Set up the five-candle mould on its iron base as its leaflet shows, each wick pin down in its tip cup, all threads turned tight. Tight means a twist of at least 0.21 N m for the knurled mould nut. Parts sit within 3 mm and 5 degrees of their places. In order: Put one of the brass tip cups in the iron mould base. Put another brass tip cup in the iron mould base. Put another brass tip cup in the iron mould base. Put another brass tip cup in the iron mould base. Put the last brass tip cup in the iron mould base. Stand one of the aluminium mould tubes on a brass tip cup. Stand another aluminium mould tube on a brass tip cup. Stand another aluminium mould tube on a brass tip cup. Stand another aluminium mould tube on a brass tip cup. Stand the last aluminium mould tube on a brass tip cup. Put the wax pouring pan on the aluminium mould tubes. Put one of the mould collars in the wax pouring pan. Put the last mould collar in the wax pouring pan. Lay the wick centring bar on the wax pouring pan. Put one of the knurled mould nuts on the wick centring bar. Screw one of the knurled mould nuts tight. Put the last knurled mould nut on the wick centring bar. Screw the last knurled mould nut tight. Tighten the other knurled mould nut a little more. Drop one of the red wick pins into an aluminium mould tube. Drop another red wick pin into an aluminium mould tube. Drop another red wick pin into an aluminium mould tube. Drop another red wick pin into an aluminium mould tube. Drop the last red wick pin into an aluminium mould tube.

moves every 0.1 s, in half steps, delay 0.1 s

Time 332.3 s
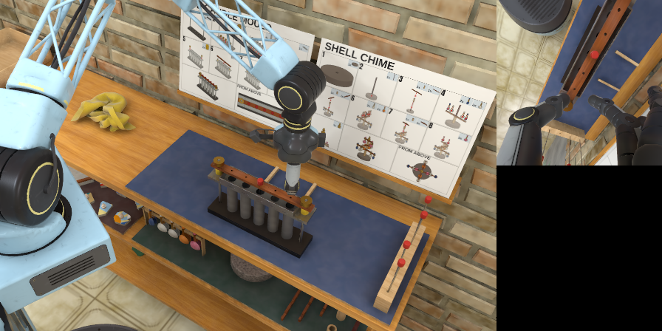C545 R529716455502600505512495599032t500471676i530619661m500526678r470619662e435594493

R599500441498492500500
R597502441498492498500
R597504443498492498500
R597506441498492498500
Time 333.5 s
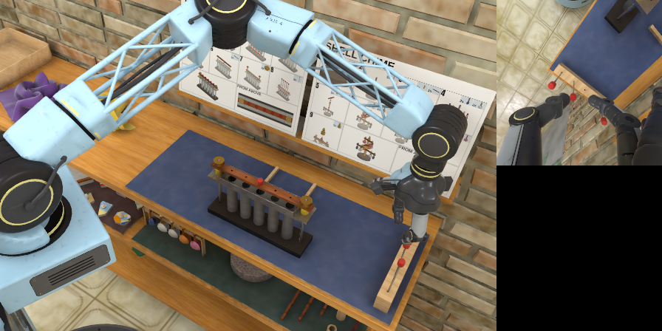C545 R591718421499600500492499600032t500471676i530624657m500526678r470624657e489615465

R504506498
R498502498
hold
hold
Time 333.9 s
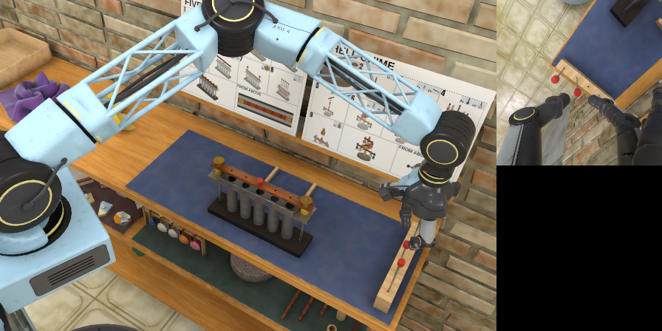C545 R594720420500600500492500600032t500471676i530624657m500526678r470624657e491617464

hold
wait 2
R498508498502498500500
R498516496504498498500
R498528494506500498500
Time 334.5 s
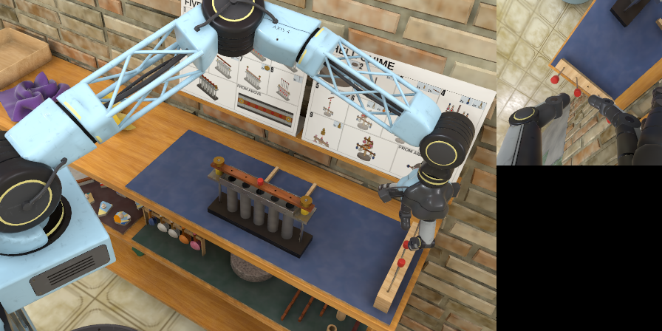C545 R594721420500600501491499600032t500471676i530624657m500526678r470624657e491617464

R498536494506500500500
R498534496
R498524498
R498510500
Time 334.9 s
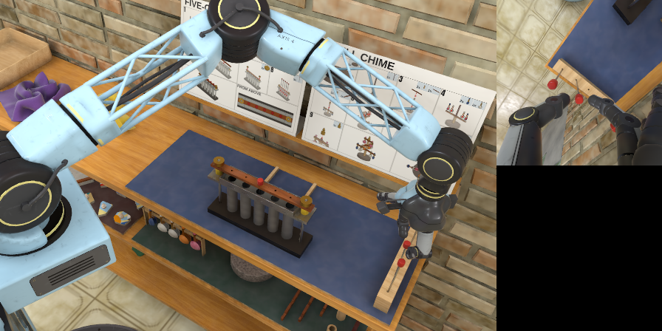C545 R594728419500600504491496600032t500471676i530624657m500526678r470624657e493619462

hold
hold
hold
Rt500501500m500498500
Rt500504500m500495500
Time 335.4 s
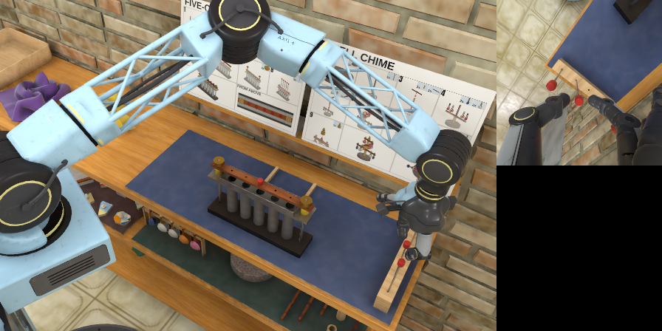C545 R594729419500600504491496600032t500471676i530624657m500526678r470624657e494620462

hold
Rt500504500m500495500
Rt500504500m500495500
Rt500504500m500495500
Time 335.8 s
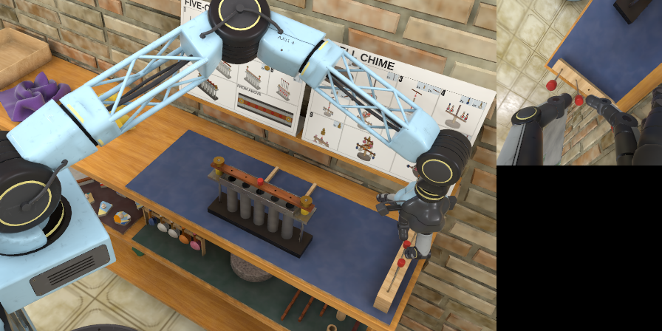C545 R594728419500600504491496600023t500475676i530624657m500521678r470624657e494620462

Rt500504500m500495500
Rt500504500m500495500
Rt500504500m500495500
Rt500504500m500495500
Rt500504499m500493497r500499501
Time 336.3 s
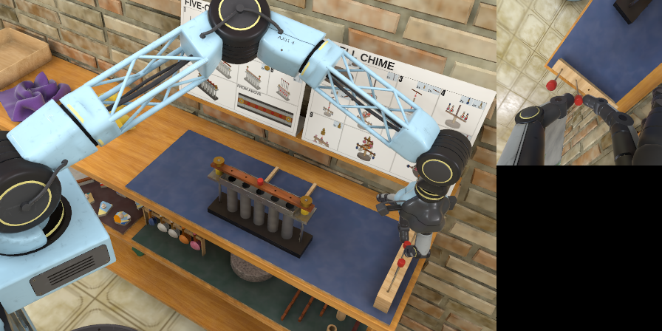C545 R594728419500600504491496600013t500480676i530624657m500516679r470624657e494620462

Rt500512495i500494505m500480490r500495505
Rt500519491i500493506m500469483r500493506
Rt500521490i500492506m500468482r500493506
Rt500522490i500492506m500467482r500492506
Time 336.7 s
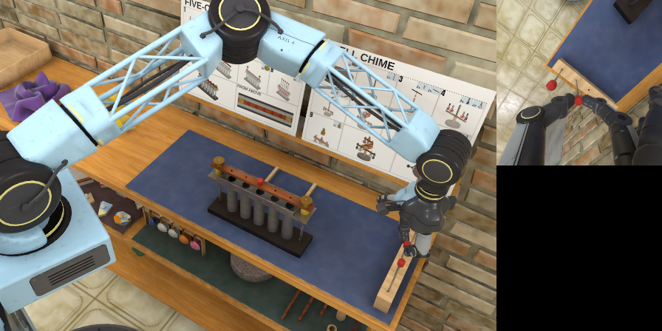C545 R594729419500600504491496600009t500481675i530619662m500513677r470619662e494620462

R498492500i500492506r500492506
R498482500t500521491i500492505r500492506
R496464498i500492505r500492505
R496452498i500492505r500492505
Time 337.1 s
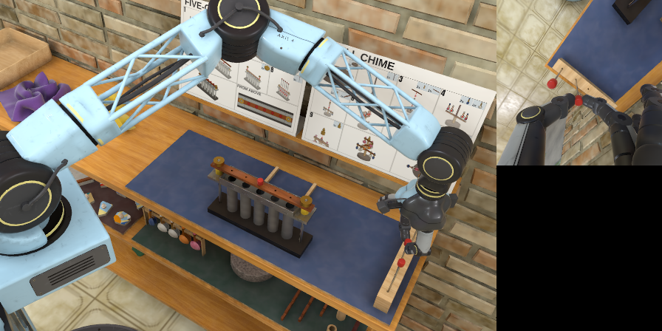C545 R594726419501600504491496600009t500481675i530609668m500514677r470611668e493619462

R496440500i500492505
R496434502i500492505r500493504
R486432507500502500500i500493504
R471436514
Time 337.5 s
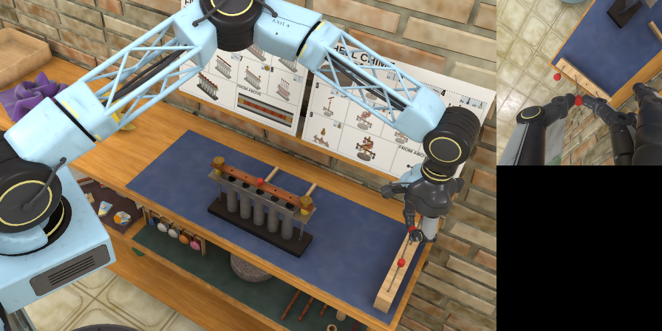C545 R593714419501600504491496600009t500482675i530600674m500514677r470602673e491613462

R449438527500504500500r500497501
R434440535500508500500
R420442542502510502500i500499500r500497501
R416444544502508502500r500496501
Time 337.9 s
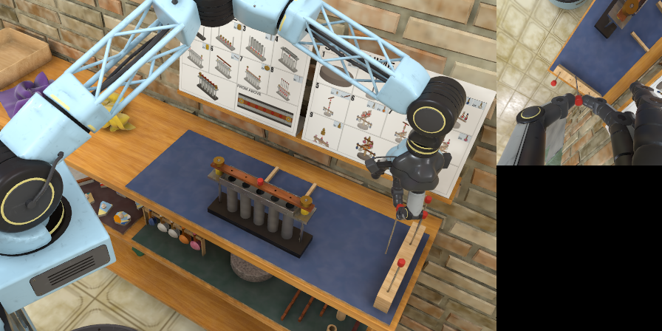C545 R583701425502600505496495600009t500482675i530597676m500514677r470598675e481603467

R414444544500508502500
R414444546500508502500i500498501r500498501
R414446548500510504500
R412448547500510504500
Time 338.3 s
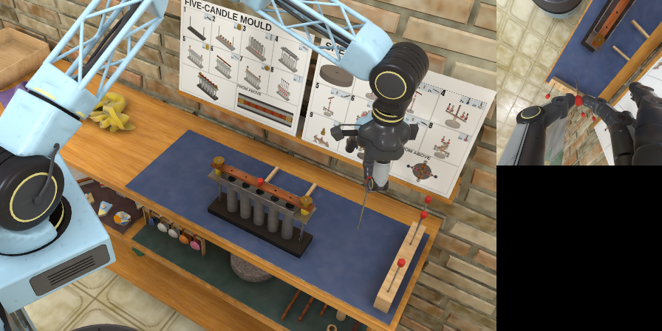C545 R565690434502600506502494600009t500482675i530596676m500514677r470595676e464591475

R410450547500510502500
R408454549500510502500e422484534
R406466549500510502500e422492534
R408482549502510502500e424498534
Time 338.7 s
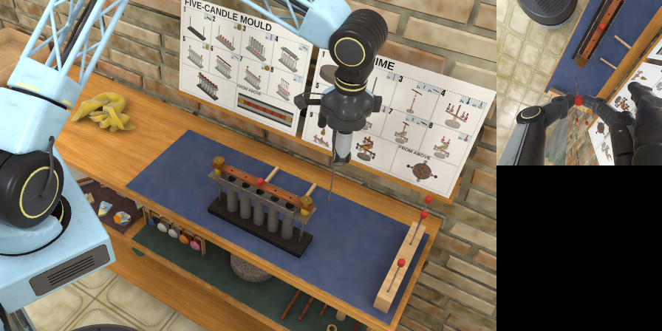C545 R547680443502600507509493599009t500482675i530595677m500514677r470595676e444583481

R414504544502510502500e436506531
R426520538500508502500e451514531
R449528525500506502500
R471526514
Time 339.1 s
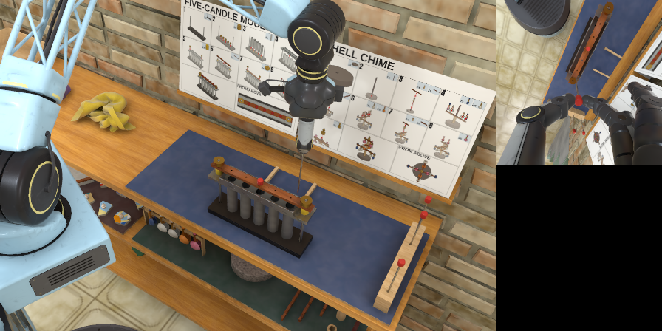C545 R531681452502600507515492598009t500482675i530595677m500514677r470595676e426580486

R486518503500502502500
R494510500
R498504500
hold
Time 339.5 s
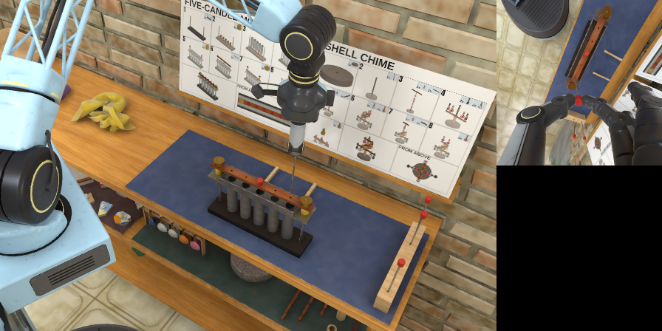C545 R529684453501600507517493598009t500482675i530595677m500514677r470595676e423581487

hold
hold
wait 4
R496500500500500498500
R496502500
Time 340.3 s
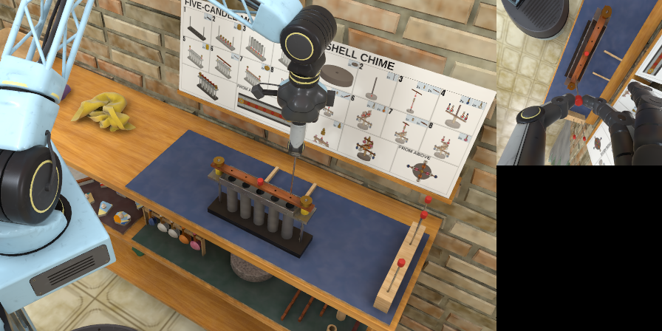C545 R529684453501600507517493598009t500482675i530595677m500514677r470595676e424581487

R494504502498500498500
R494508502498500498500
R496510500
R496510498500500498500
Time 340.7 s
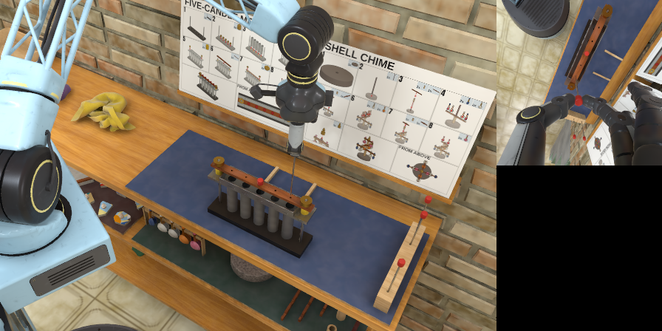C545 R528685454502600507517493598009t500482675i530595677m500514677r470595676e422582488

R498510498
R496510500
R498510500
R498510498
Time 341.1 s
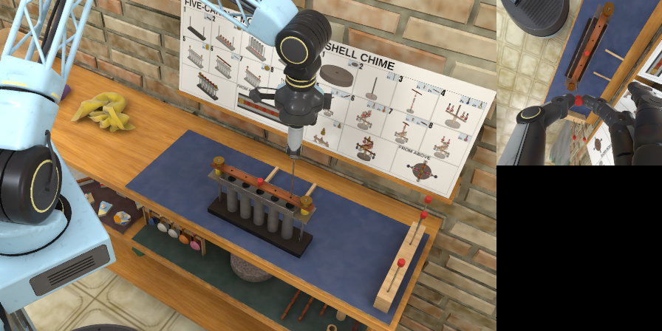C545 R528687454503600506517493598009t500482675i530595677m500514677r470595676e422582489

hold
R498504498
hold
hold
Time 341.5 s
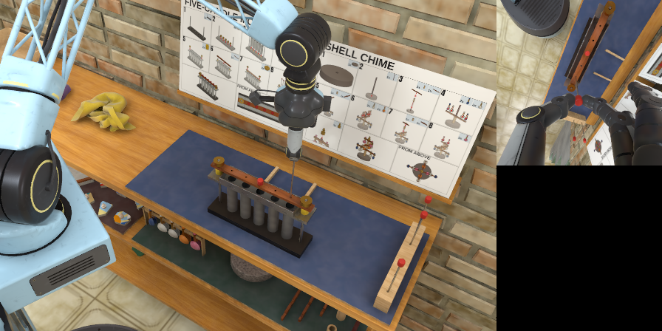C545 R528689454503600506517493598009t500482675i530595677m500514677r470595676e423583489

hold
R496510498
R496524498
R498546498
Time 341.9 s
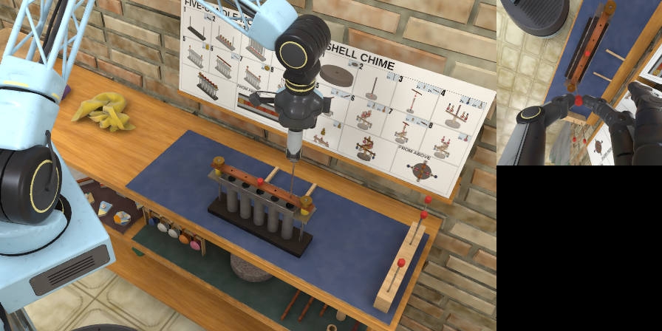C545 R528690454503600506517493598009t500482675i530595677m500514677r470595676e423583489

R498564500
R498578498
R498582498
R496582498
